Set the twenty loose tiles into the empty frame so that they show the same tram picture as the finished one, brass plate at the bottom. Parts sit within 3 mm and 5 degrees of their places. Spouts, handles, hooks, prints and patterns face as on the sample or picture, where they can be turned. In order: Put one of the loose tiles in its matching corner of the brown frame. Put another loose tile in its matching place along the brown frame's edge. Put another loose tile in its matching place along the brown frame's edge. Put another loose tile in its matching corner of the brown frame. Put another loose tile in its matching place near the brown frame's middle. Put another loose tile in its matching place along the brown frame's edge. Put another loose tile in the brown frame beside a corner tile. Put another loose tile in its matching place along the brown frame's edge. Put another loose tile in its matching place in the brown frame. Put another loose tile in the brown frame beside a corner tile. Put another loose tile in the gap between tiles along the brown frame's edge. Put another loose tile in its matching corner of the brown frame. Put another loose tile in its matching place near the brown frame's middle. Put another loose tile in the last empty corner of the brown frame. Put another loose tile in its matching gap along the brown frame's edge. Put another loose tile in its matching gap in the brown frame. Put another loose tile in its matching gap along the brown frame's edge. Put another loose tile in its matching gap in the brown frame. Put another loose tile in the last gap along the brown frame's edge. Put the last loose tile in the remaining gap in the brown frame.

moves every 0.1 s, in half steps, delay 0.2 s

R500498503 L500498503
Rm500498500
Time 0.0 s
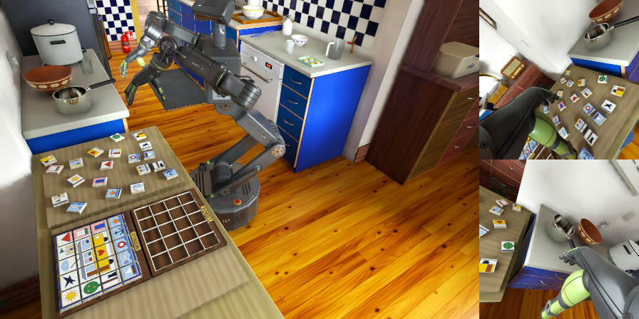C539 R385644581500600500401500485096t515488623i521606624m504606625r487607622l472604602e396602661 L421629491501600500599499515096t515512623i521394624m504394625r487393622l472396602e511614482

Ri498500500m500481499r500489501l500498501
Ri496500500m500456485r500458494l502476507
Ri495500500m502445462r502437467l506446496
Rm502460456r503450448l507439468
Ri498500500l505462455
Rl501489465
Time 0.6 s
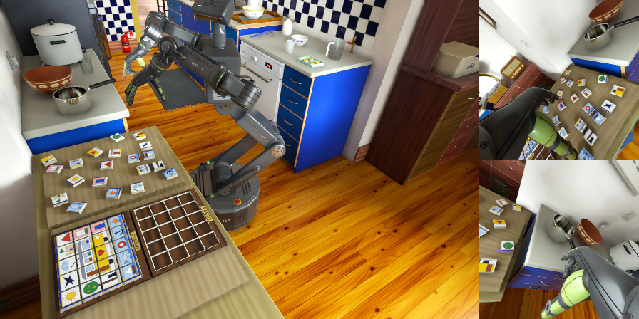C539 R385644581500600500401500485073t515488623i516605624m505547590r489543590l477549597e396602661 L421629491501600500599499514096t515512623i521394624m504394625r487393622l472396602e511614482

Rm500499494l500500486
Rm500500495r500501495l501500495
Rl501501497 B500501501
Rl500501497 B500505503
Rl500501499 B500510506
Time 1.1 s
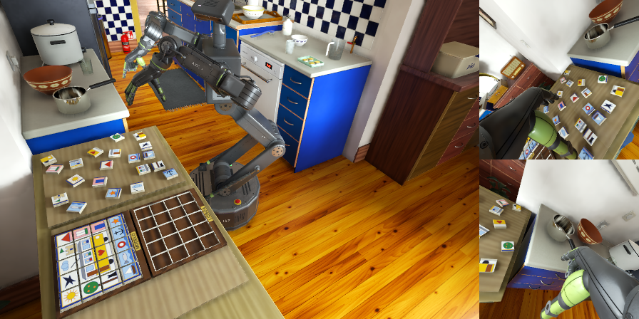C539 R385644581500600500401500485072t515488623i515605624m506544574r490540567l479538561e396602661 L422629491501600500599499515096t515512623i521394624m504394625r487393622l472396602e512614481

B500516508
B500521511
B499525514
B499529517
B499534519
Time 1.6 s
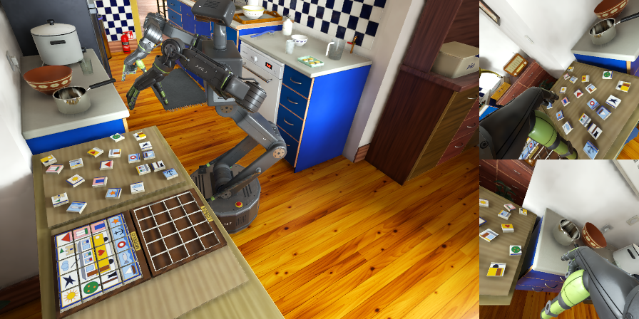C539 R387644568500600500402500482072t515488623i515605624m506544574r490540566l479539560e396602649 L427629479501600500598499518096t515512623i521394624m504394625r487393622l472396602e518614474

B499539522
B499543524
B498546526
B498549528
B498552529
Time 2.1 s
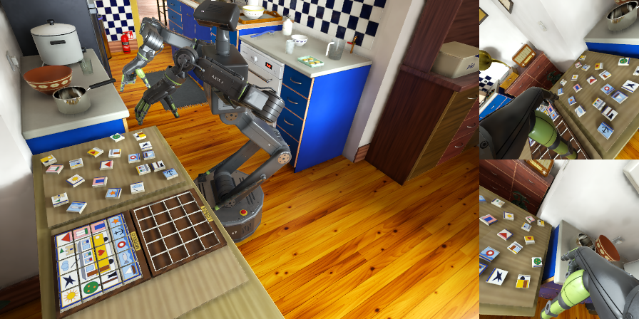C539 R395644539500600500404500473072t515488623i515606624m506544574r490540566l479539560e397602620 L442629454501600501597499526096t515512623i521394624m504394625r487393622l472396602e533614456

L502496504 B498555531
B498558532
B498560534
B498562535
B497563535
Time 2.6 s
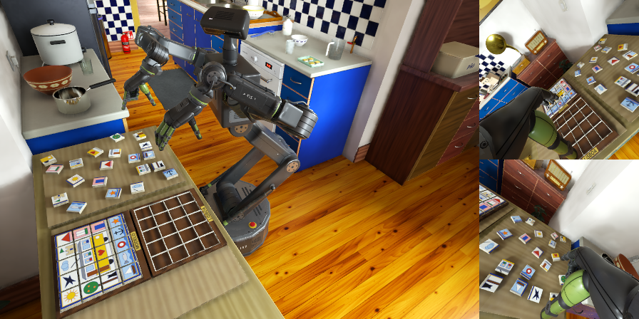C539 R410644500500600500407500462072t515488623i515606624m506544574r490540566l479539560e403602580 L467629421501600501593499537096t515512623i521394624m504394625r487393622l472396602e557614433

B497563535
B497563536
B497564536
B497564536
B498563535
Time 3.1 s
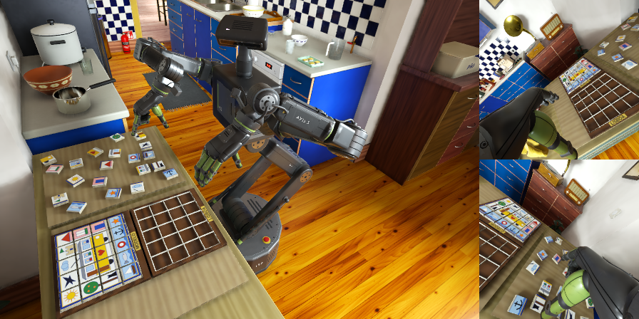C539 R433644457500600500413500450072t515488623i515606624m506544574r490540566l479539560e415602536 L500629387501600501587499549096t515512623i521394624m504394625r487393622l472396602e587614411

B498561535
B498559533
B497557532
B498555531
B498552530
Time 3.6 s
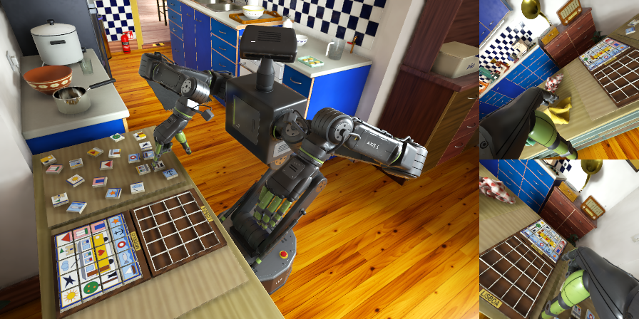C539 R460644420500600500420500440072t515488623i515606624m506544574r490540566l479539560e431602496 L535629358501600501580499560096t515512623i521394624m504394625r487393622l472396602e618614393

B498549528
B498546526
B499543523
B499538521
B499534519
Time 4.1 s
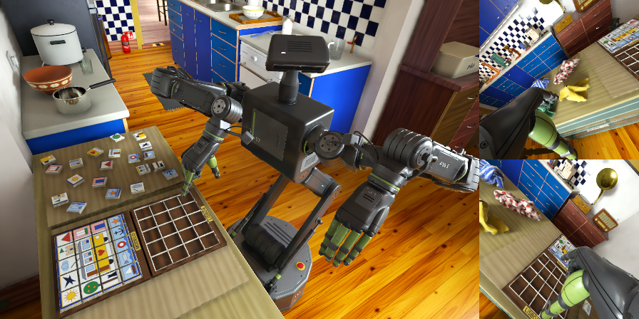C539 R485644393500600500427500432072t515488623i515606624m506544574r490540566l479539560e448602466 L566629339500600501574499568096t515512623i521394624m504394625r487393622l472396602e645614382

B499529517
B500525514
B500520511
B500515508
B500509505
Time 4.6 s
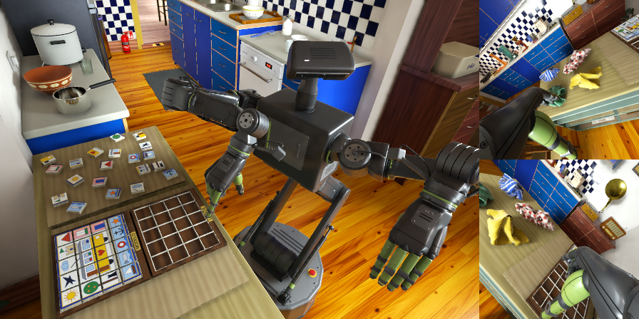C539 R500644378500600500431500428072t515488623i515606624m506544574r490540566l479539560e460602449 L584629329500600501569499572096t515512623i521394624m504394625r487393622l472396602e661614377

B500504503
hold
hold
hold
hold
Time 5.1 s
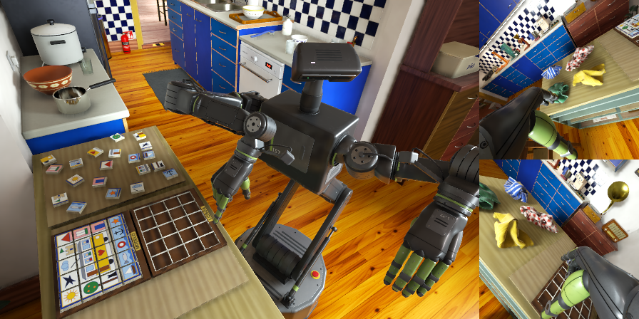C539 R503644376500600500432500427072t515488623i515606624m506544574r490540566l479539560e462602446 L587629328501600501569499573096t515512623i521394624m504394625r487393622l472396602e664614376

hold
hold
R502500504499502494500
R508504506499502487500e498500503
R515508506500504480500e495500506
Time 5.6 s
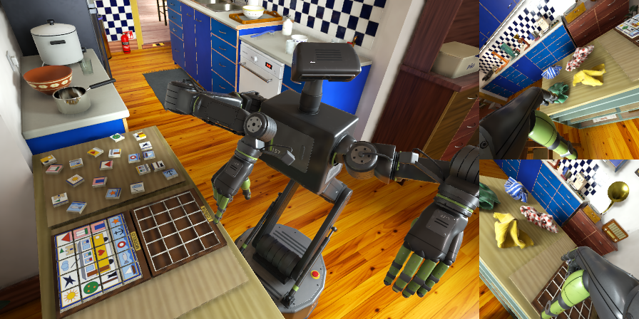C539 R503644376501600500431501427072t515488623i515606624m506544574r490540566l479539560e462602446 L587629328500600501569499573096t515512623i521394624m504394625r487393622l472396602e664614377

R524510505500506473500e492502507
R532512507500508463500e490504510
R537510510500512456500e487504515
R543506512501516448500e485506517
R550500512504520441500e483508517
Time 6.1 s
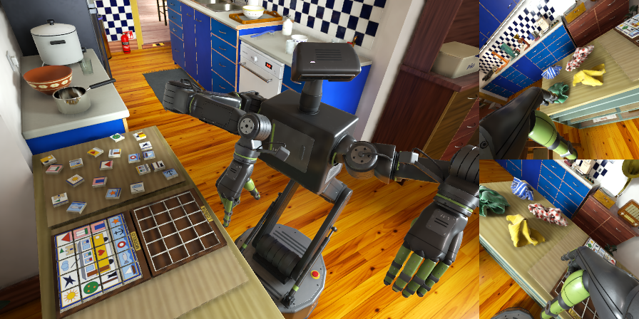C539 R512647377529596499430521432072t515488623i515606624m506544574r490540566l479539560e459603449 L587629328501600501569499573096t515512623i521394624m504394625r487393622l472396602e664614377

R553492512505524432500e480510520
R554478510509530424500e479510525
R553464509513536418500e480510527
R549450504517542413500e479512529
R540434500522548407500e476514532
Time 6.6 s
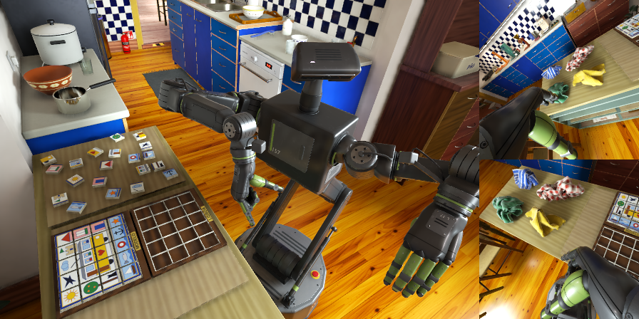C539 R528643379579560489443567452072t515488623i515606624m506544574r490540566l479539560e454605455 L587629328501600501569499573096t515512623i521394624m504394625r487393622l472396602e664614377

R526420492526552400500e477514535
R503408482532556397500e477512538
R477404473535558392500e477518538
R452404467542560386500e478518541
R424412461545560382500e479518542
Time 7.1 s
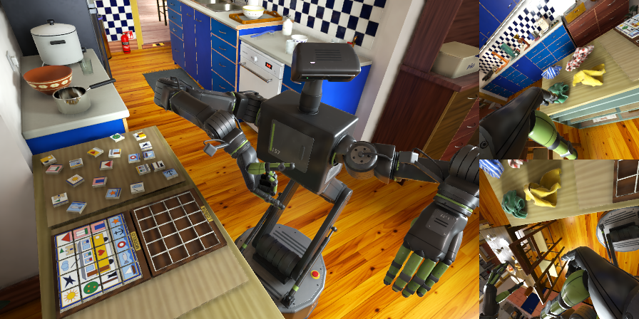C539 R533619374585485450510599488072t515488623i515606624m506544574r490540566l479539560e448608465 L587629328500600501569499573096t515512623i521394624m504394625r487393622l472396602e664614377

R395426460546562380500
R370446461549562380500
R352470468549560377500
R339496478547562376500
R333524494544562376500
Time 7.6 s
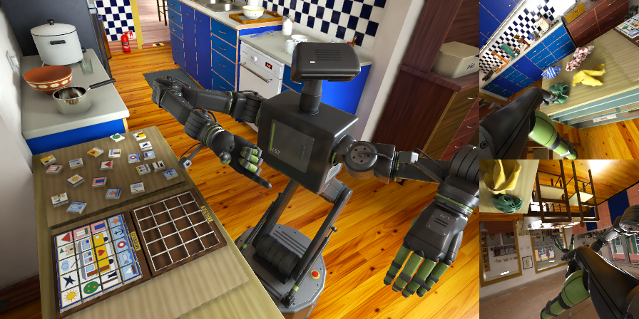C539 R501601362504465406592538490072t515488623i515606624m506544574r490540566l479539560e443613477 L587629328500600501569499573096t515512623i521394624m504394625r487393622l472396602e664614377

R338540514539564382500
R345550535536566390500
R358556557530566398500
R374564573527566403500e499498559
R391574584523568408500e502494554
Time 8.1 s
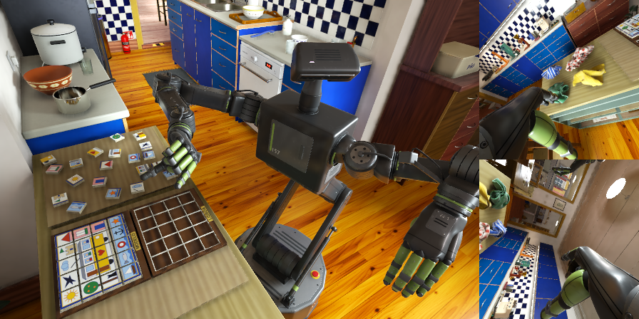C539 R457614367444531423564457436072t515488623i515606624m506544574r490540566l479539560e441614491 L587629328500600501569499573096t515512623i521394624m504394625r487393622l472396602e664615377

R411576594523568415500e504494552
R431574601521564424500e506496549
R450566605518562431500e507494548
R466560604518560439500e508494543
R479554599518554446500e509496539
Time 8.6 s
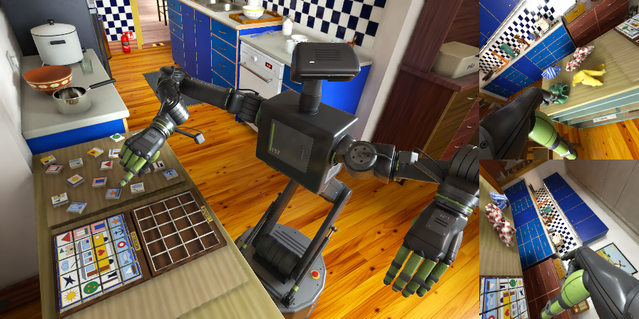C539 R435636394456584467478454414072t515488623i515606624m506544574r490540566l479539560e443614506 L587629328500600501569499573096t515512623i521394624m504394625r487393622l472396602e664615377

R490548592514548453500e509498534
R498540583514544461500e507500530 L499498502
R504532572515538466500e507500525
R506528562513532472500e506500519
R508520550511524478500e505500516
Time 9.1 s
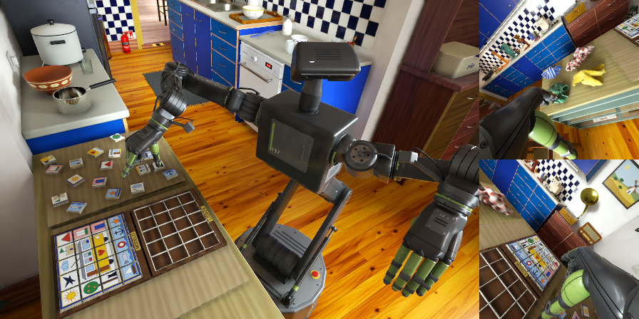C539 R434649418487599492429485431072t515488623i515606624m506544574r490540566l479539560e445614515 L587629328501600501569499573096t515512623i521394624m504394625r487393622l472396602e664614377

R507512538507518483500
R505510526506512489500
R503504512504506495500
hold
hold
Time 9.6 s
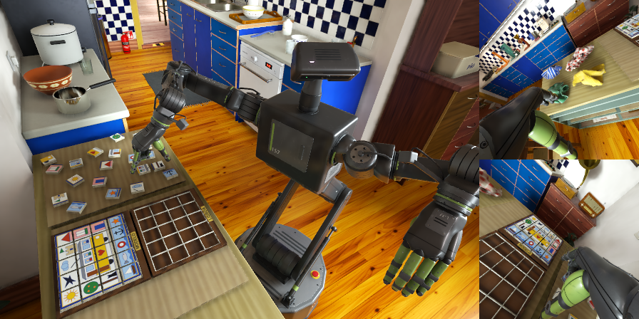C539 R436653428500600500418499443072t515488623i515606624m506544574r490540566l479539560e446615519 L587629328501600501569499573096t515512623i521394624m504394625r487393622l472396602e664614377

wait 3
R499500502
R499498502
hold
R499498502
hold
hold
R491504506500502500500t500502501i500498501
R482510514501504498500t500512501i500489501
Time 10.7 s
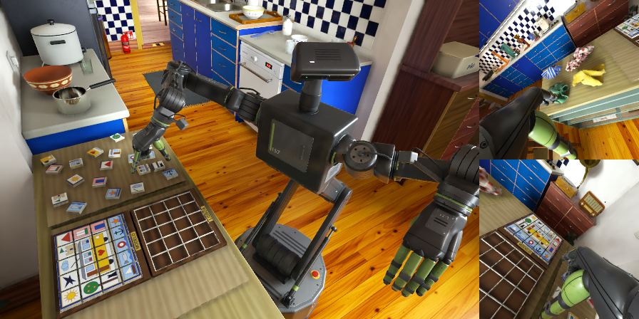C539 R436653428500600500418500443072t515488623i515606624m506544574r490540566l479539560e446615519 L587629328501600501569499573096t515512623i521394624m504394625r487393622l472396602e664614377

R467518525501506498500i500488501
R452526539500506500500t500513501i500488498
R435538551499510502500i500488488
R420544561500512500500t500503498i500493493
R415546564500512500500t500506493i499496492
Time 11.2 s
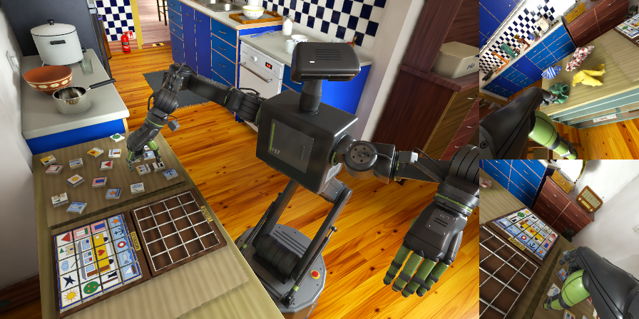C539 R426659436500600500415500448047t515503625i515587622m506544574r490540566l479539560e447621526 L587629328500600501569499573096t515512623i521394624m504394625r487393622l472396602e664614377

R414544566500512500500t500508488i500498495
R416544567500514500500t500503493
R417542565500514500500t499503492i500499498
R415540564499514502500t500502500i500497500r500500499l500500499
R413538565499512502500t500501497i499500500r500499500
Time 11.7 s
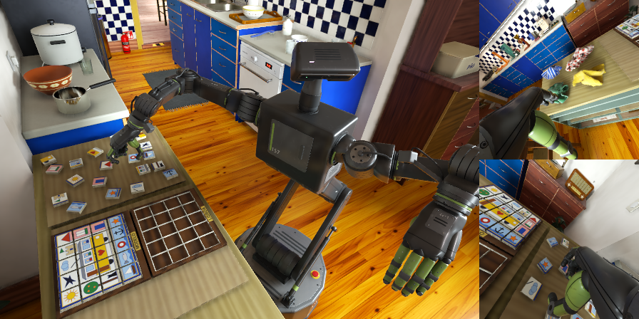C539 R403671453501600500409501458037t515511615i515582612m506544574r490540566l479539560e452629536 L587629328500600501569499573096t515512623i521394624m504394625r487393622l472396602e664615377

R414540566502512501500t500500498i500501500
R415542564502514501500
R416546563499514502500
R422548559499512502500r500501500e493496490 Le498500499
R436548550502510501500l500500501
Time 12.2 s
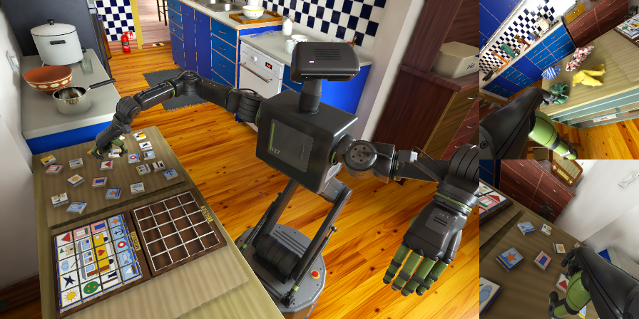C539 R380683471501600500405501469036t515512611i515582612m506544574r490540566l479539559e453632538 L587628328500600501569499573096t515512623i521394624m504394625r487393622l472396602e664614377

R452542534500508503500
R473538520
R488524509
R498510503
R500502500
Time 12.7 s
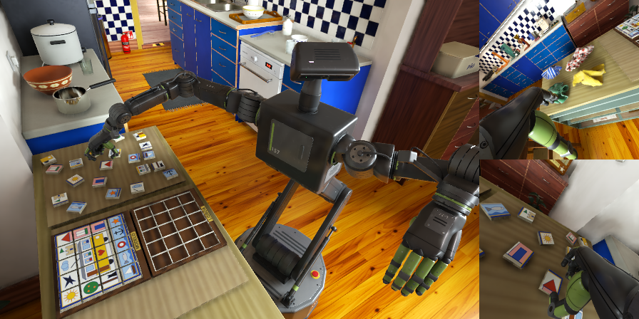C539 R369694479500600500403500474036t515512611i515582612m506544574r490540566l479539560e451631534 L587628328501600501569499573096t515512623i521394624m504394625r487393622l472396602e664615376

hold
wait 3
R502498497
hold
hold
hold
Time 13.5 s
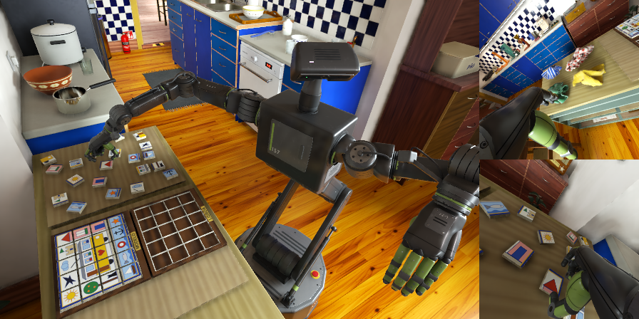C539 R369694479500600500403500474036t515512611i515582612m506544574r490540566l479539560e451631534 L587628328501600501569499573096t515512623i521394624m504394625r487393622l472396602e664615376

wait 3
R499502502
R499508504
R499512504
R499514504
R500514503
R500514500
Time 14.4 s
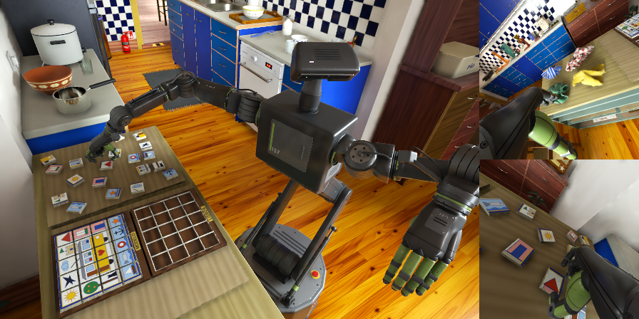C539 R369697480500600500403500474036t515512611i515582612m506544574r490540566l479539560e451632534 L587628328501600501569499573096t515512623i521394624m504394625r487393622l472396602e664615376

R500514500
R501516498
R501516498
R500516500
hold
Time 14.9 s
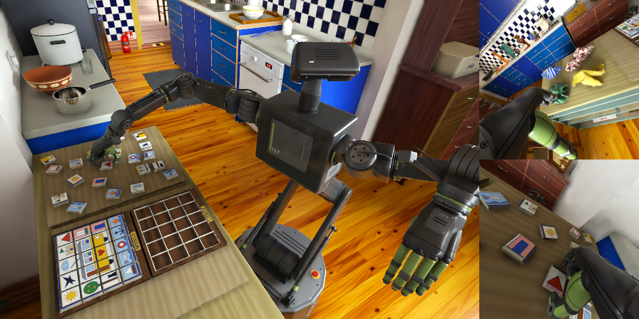C539 R369701480500600500403500474036t515512611i515582612m506544574r490540566l479539560e450632533 L587628328501600501569499573096t515512623i521394624m504394625r487393622l472396602e664615376

hold
hold
R501502498
R501506498
hold
hold
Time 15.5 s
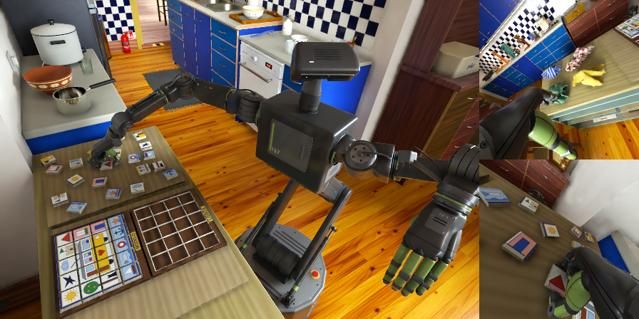C539 R369703480500600500403500474036t515512611i515582612m506544574r490540566l479539560e450633533 L587628328501600501569499573096t515512623i521394624m504394625r487393622l472396602e664615376

hold
Ri500499501
Rt500500501
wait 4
Rt500501500
Rt501501500
hold
hold
R503502502501502498500
R506498502t500502499i500499499
Rt500505499i501495499m500500499r500500499l500500499
Rt500509499i501490498m501500497r500500497l501500497
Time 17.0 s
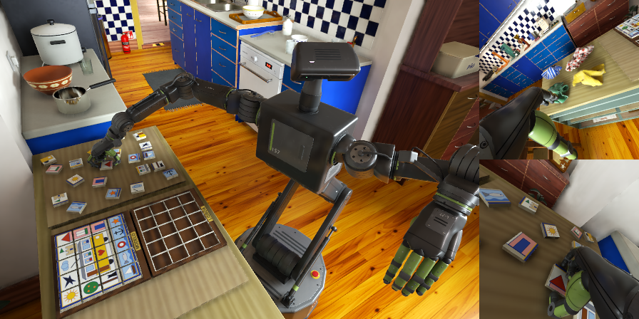C539 R369702480500600500403500475035t515513611i515582612m506544574r490540566l479539560e450633533 L587629328501600501569499573096t515512623i521394624m504394625r487393622l472396602e664615376

Rt501511498i502489497
Rt500510498i501490497m500500497r500500497l501501497
Rt501509498m500500497r500500497l501500497
Rm500500497
Rm500500497r500500497l500500498
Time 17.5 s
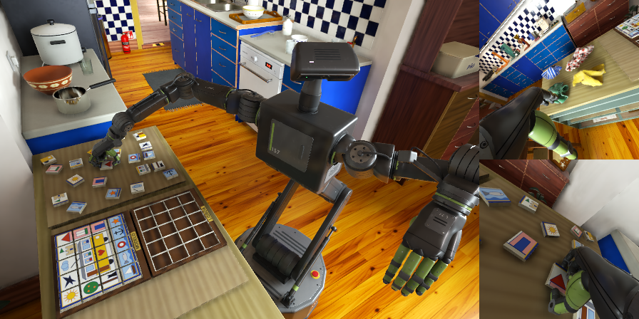C539 R370703480500600500403500475027t515518610i516576611m506544571r490540563l479540556e450633533 L587628328501600501569499573096t515512623i521394624m504394625r487393622l472396602e664615376

Rm500500497r500500497l500500498
hold
Rt500509498m500500497r500501497l500501498
R501496498
R501488498
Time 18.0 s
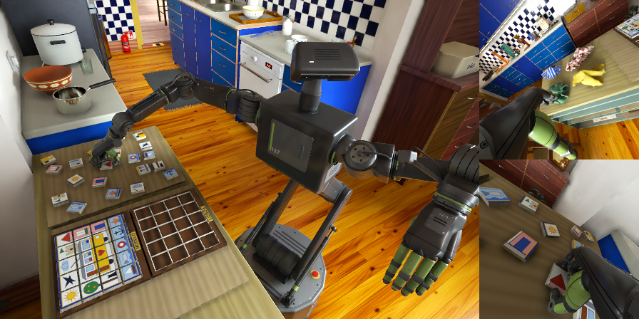C539 R370703480500600500403500475027t516518610i516576611m506544566r491540559l479539553e450633533 L587628328501600501569499573096t515512623i521394624m504394625r487393622l472396602e664615376

R502478497m500501498r499501499l500501499
R513464485500498500500
R527454467500496500500
R546458444500494500500r500501499
R562468426500492500500
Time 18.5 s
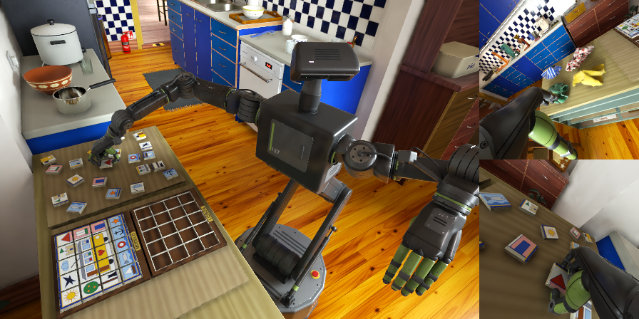C539 R372697478500600500403500474027t515518610i516576611m506545563r490542557l478541551e451632535 L587628329501600501569499573096t515512623i521394624m504394625r487393622l472396602e664615376

R571480418500492500500
R571490413500490500500e489488477
R571498413501490498500e484484471
R571498413501490498500e482482464
R572500416500492500500
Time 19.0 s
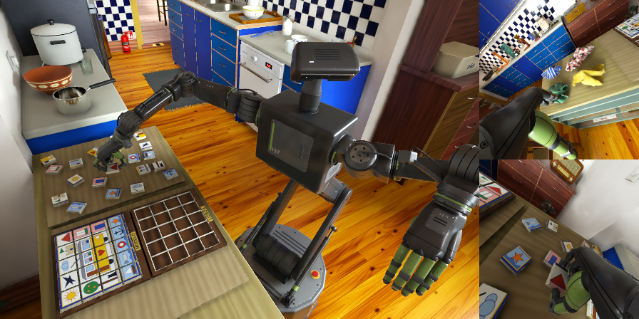C539 R388691458499600500406500467027t515518610i516576611m506545563r490542556l478541551e449630531 L587629328501600501569499573096t515512623i521394624m504394625r487393622l472396602e664615376

R570498415500492500500
R570498415498490499500
R571500413498490499500
R572502416500490500500e479486430
R569504417501490498500e482484427
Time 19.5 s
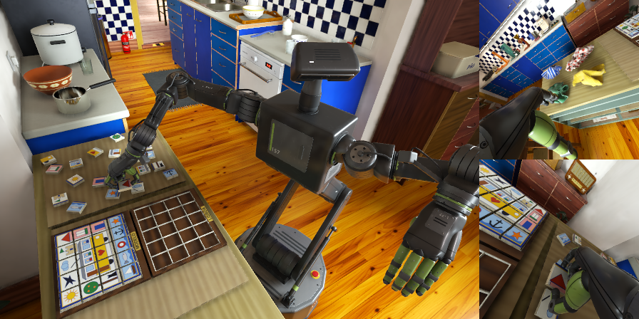C539 R407691435500600500409500459027t515518610i516576611m506545563r490542556l478541551e444627518 L587629328501600501569499573096t515512623i521394624m504394625r487393622l472396602e664615376

R559506430500492500500e487488431
R549510444500494500500
R532508464498496499500
R517508480
R505504494
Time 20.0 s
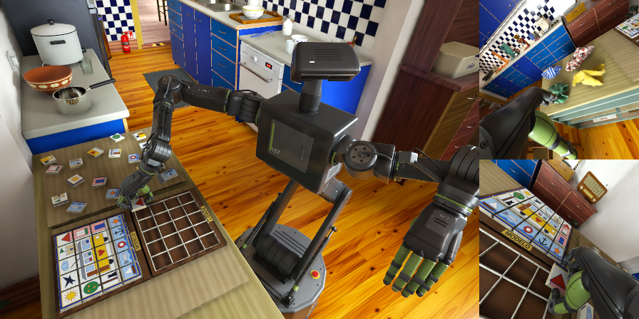C539 R423694416500600500412500453027t515518610i516576611m506545563r490542556l478541551e440624502 L587629328501600501569499573096t515512623i521394624m504394625r487393622l472396602e664615376

hold
hold
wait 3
R499500504
hold
hold
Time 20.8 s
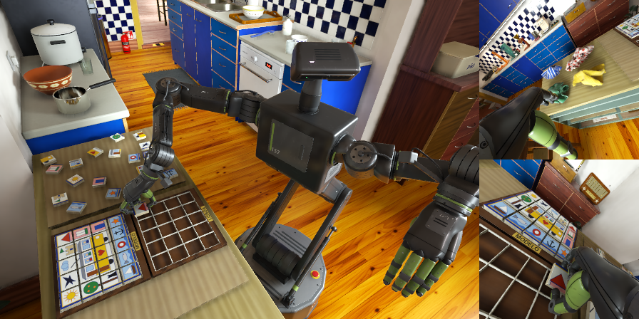C539 R425695414500600500412500452027t515518610i516576611m506545563r490542556l478541551e440625501 L587629328501600501569499573096t515512623i521394624m504394625r487393622l472396602e664615376

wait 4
R502504504502498501500
R507510508
R507514508500498500500
R505514506
R502514504
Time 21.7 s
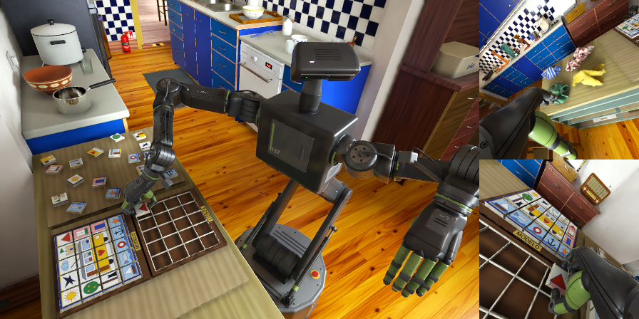C539 R425696415500600500412500452027t515518610i516576611m506545563r490542556l478541551e440626502 L587629328501600501569499573096t515512623i521394624m504394625r487393622l472396602e664615376

R500516503t501507498i501494498
R499510502t500502500i500498500
Rt500499502i500501502
Rt499498505i500502505
Rt499499504
